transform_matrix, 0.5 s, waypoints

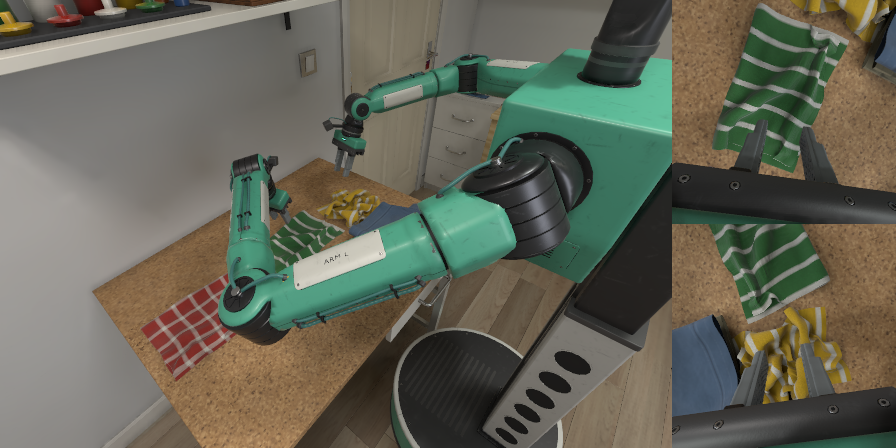R 645 -46 966, 6 34 -94, 98 -19 0, 35. L 640 233 948, 8 -33 -94, -97 -26 1, 35. Base. Camera 15 655 1555, 52 -54 -66, -75 -66 -4
right matrix: 0.174 0.983 0.065 0.645 0.924 -0.186 0.336 -0.046 0.342 0.001 -0.940 0.966; gripper: 0.035
left matrix: 0.249 -0.965 0.081 0.640 -0.907 -0.262 -0.329 0.233 0.339 0.008 -0.941 0.948; gripper: 0.035
base: 0.000 0.000 0.000

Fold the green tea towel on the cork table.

right matrix: 0.081 0.996 0.025 0.687 0.937 -0.084 0.339 -0.004 0.340 -0.004 -0.941 0.925; gripper: 0.038
left matrix: 0.185 -0.981 0.053 0.675 -0.922 -0.192 -0.335 0.261 0.339 0.013 -0.941 0.914; gripper: 0.038
